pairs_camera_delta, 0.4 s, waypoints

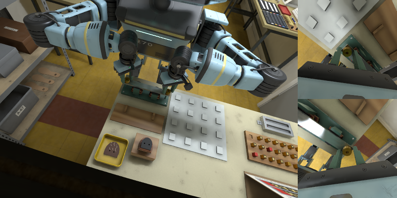R -108 -99 723, -15 53 84, -80 43 -42, 36. L 95 -41 724, -13 53 84, -94 21 -28, 35. Base. Camera 650, 15 -53 -84

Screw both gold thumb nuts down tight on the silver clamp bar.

R: position x=+0 y=+0 z=+1 rotation rx=+4.3 ry=-13.5 rz=-21.3 grip=-21 | L: position x=+0 y=+0 z=+1 rotation rx=+3.7 ry=-13.7 rz=-21.0 grip=-21
